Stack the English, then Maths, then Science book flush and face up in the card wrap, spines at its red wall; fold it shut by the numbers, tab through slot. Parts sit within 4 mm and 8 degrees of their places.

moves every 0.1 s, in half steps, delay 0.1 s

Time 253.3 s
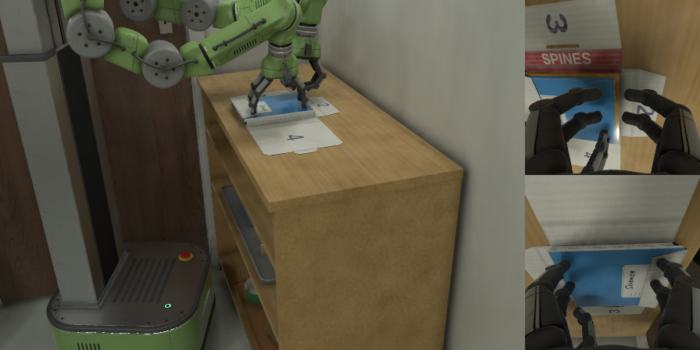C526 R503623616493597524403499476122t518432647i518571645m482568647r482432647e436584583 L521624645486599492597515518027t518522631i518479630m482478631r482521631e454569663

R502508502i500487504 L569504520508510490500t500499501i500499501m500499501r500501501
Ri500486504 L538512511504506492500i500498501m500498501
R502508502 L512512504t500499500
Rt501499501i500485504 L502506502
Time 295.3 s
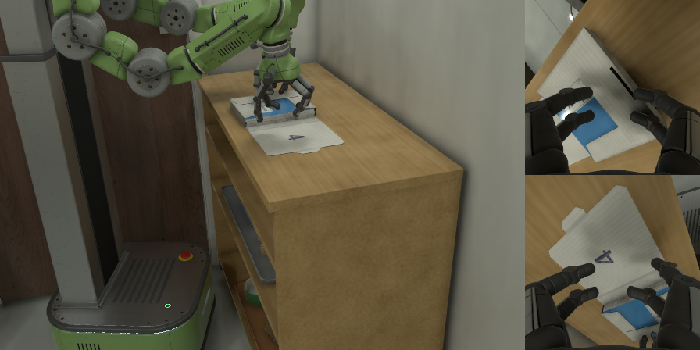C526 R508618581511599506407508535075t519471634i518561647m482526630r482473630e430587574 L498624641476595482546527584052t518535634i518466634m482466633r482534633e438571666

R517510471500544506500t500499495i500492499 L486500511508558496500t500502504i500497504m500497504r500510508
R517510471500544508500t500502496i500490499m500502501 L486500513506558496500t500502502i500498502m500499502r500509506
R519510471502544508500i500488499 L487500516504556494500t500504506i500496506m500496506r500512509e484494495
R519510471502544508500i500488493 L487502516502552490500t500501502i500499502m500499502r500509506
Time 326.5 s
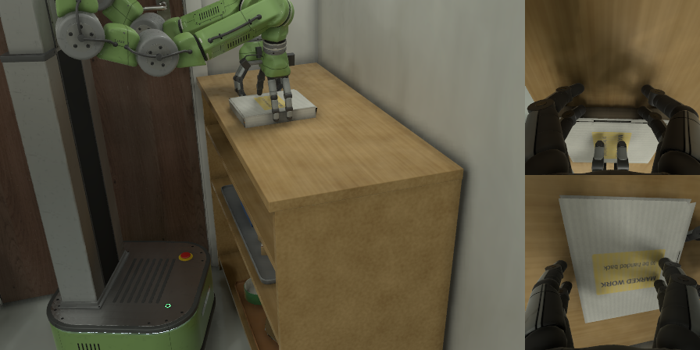C526 R500624620495598517472482594126t518426647i518574647m482574647r482427647e432578585 L490629656505598483596500528081t519549647i518451647m482451647r482549647e412583671

R510466502498500500500 L452496496500500498500
R522460509496500500500 L430496494
R545474526492500500500 L414500485502500496500
R567494540488500500500 L407502477504500496500
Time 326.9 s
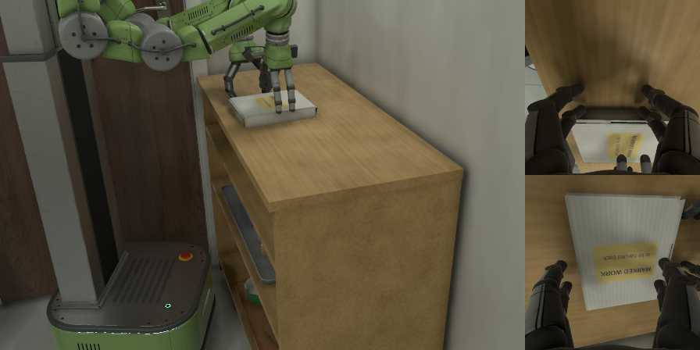C526 R503618621495599516472483595126t518426647i518574647m482574647r482427647e435574586 L481628655506598483596499528081t519549647i518451647m482451647r482549647e402583672

R578506547486500498500 L405504473504500496500
R580506547486500498500 L405504473504500496500
R578506547486500498500 L407504471504500496500
R574508545488500496500 L413504465504500494500
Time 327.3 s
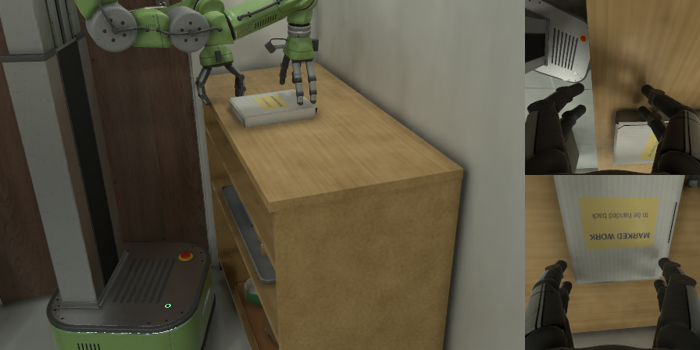C526 R519618630495600506472493596126t518426647i518574647m482574647r482427647e452566596 L461628650510599487596494528081t519549647i518451647m482451647r482549647e382582679

R555518532490500498500 L444506452502500492500
R531530519494500500500 L482506437502500492500
R514540508498500500500 L508506430502500490500
R502540500500500502500 L520504431502500490500
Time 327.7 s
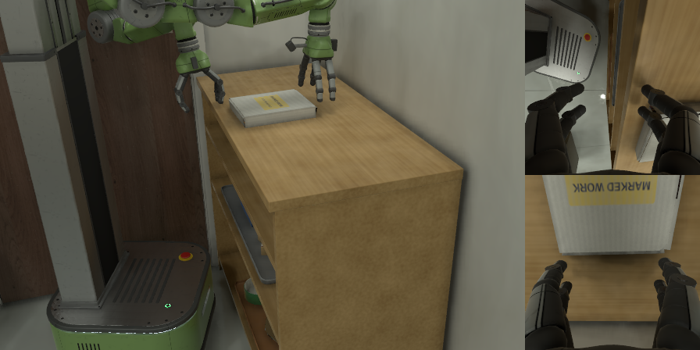C526 R531622637494600498472500596126t518426647i518574647m482574647r482427647e465555605 L450630641516598490595487528081t519549647i518451647m482451647r482549647e380582693

R498526496 L522504431502502490500
R502488500500500498500 L500502502500500500500
hold
hold
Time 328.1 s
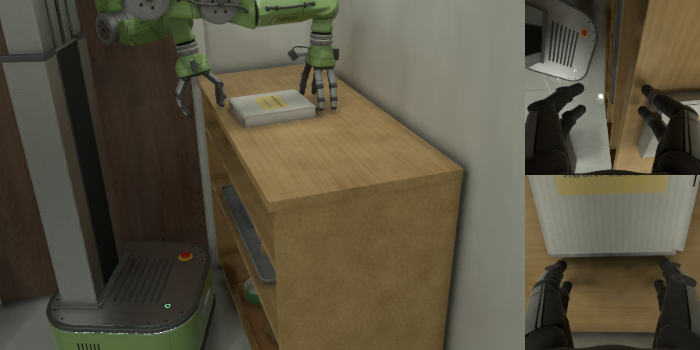C526 R531626637493600497472501596126t518426647i518574647m482574647r482427647e466554605 L451630637518598491595485528081t519549647i518451647m482451647r482549647e384583693

hold
L500500500
R498502502 L502500500
R498508502502500502500 L506500502
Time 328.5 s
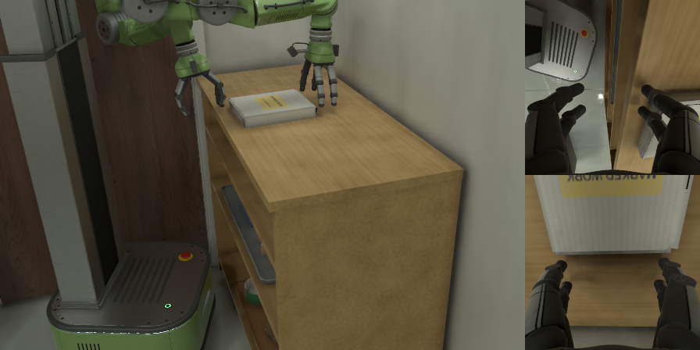C526 R531625637494600498472501596126t518426647i518574647m482574647r482427647e466555605 L451630637518598491595485528081t519549647i518451647m482451647r482549647e384583694

R496512502 L512500504e502508488
R492512498 L514498502e503512484
R488508496 L512498502e504512486
R488500496500500500500e494506498 L508498500e504512488
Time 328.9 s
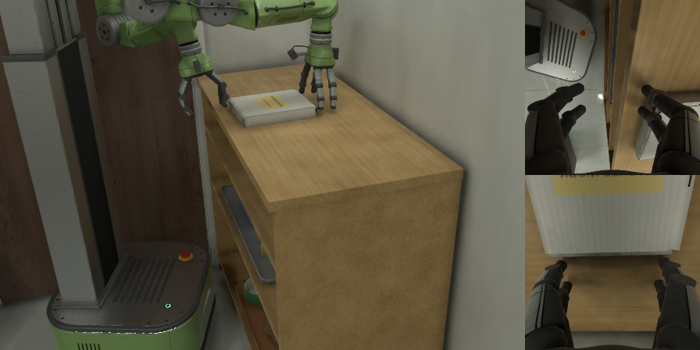C526 R531628637493600498472500596126t518426647i518574647m482574647r482427647e466556605 L453630637518598491595485528081t519549647i518451647m482451647r482549647e384585691

R488498496e494500498 L506498500e504510490
R490498498e494502498 L506500500e504508492
R492500498e498500500 L504500500e504510492
R494500498e500496500 L502500500r500503500e504512494
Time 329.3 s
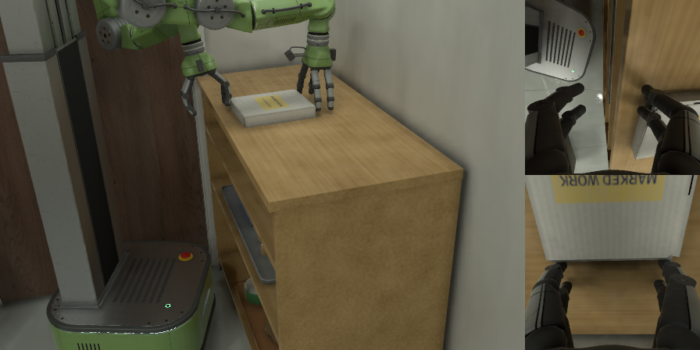C526 R529628637493600498472500596126t518426647i518574647m482574647r482427647e464557605 L455630638518598491595485528081t519549647i518451647m482451647r482547647e385587690

L502500500
Lr500505500
Lr500506500
Lr500507500
Rt501500499
Lr500508499
Lr500509499
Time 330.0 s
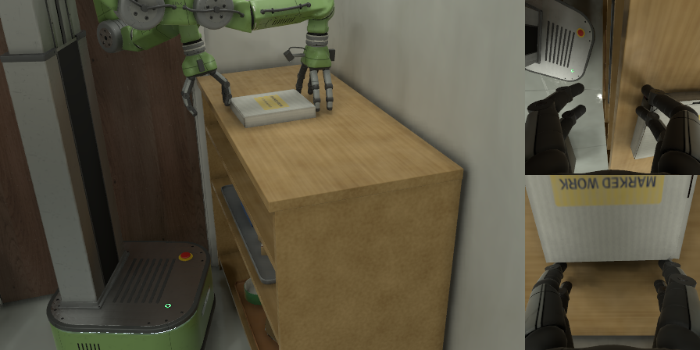C526 R528628637493600498472500596126t518426647i518574647m482574647r482427647e464557605 L455630638519598491595485528082t519549647i518451647m482451647r482545647e385588689

R498498498 L500500500
R502494498 L498498502r500510499
R504484500 L494490510r500510499
R508464502t500499500 L489480520
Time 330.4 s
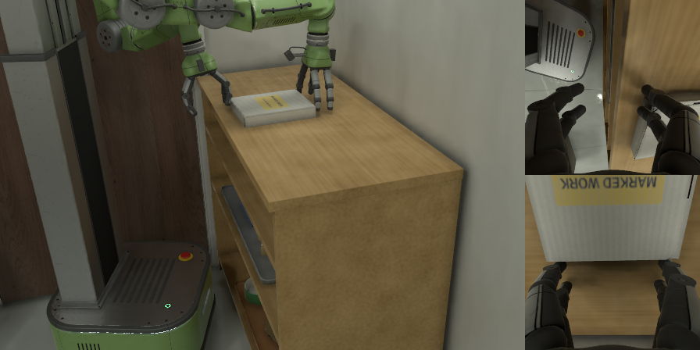C526 R529627637493600498472500596126t519426646i518574647m482574647r482427647e464556605 L455629639518598491595485528082t519549647i518451647m482451647r482550646e384588689

R506444496e504484500 L489468532r500507500
R501430482 L492458544r500503500
R492436456 L508454548500500502500r500496500
R483452421 L538458549500500506500r500494500e520514433
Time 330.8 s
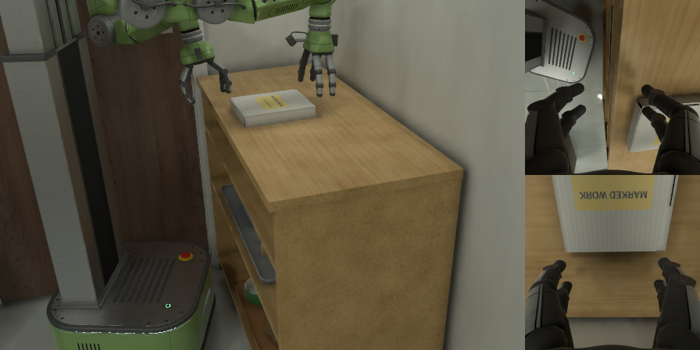C526 R530616635493600498472500596126t519425646i518574647m482574647r482427647e464554604 L454622646518598491595485528081t519549647i518451647m482451647r482556646e379584689

R478470395 L564464546500500510500r500494500
R478478385 L583468543498498512500m500501500
R480478385 L585470543498498512500
R478478385 L582470545498500512500
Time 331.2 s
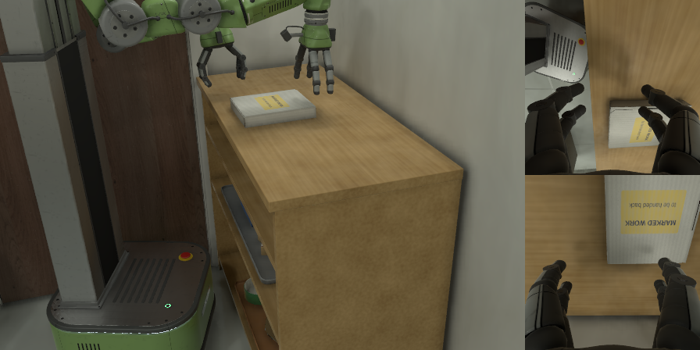C526 R526609613494600499472499596126t519425646i518574647m482574647r482427647e458557593 L468615656511599488595493529081t519549647i518451647m482451647r482549646e389584675

R476476389 L571474539500500510500
R476476393 L549480528500500506500
R479480407 L527488515
R484486433 L510494504
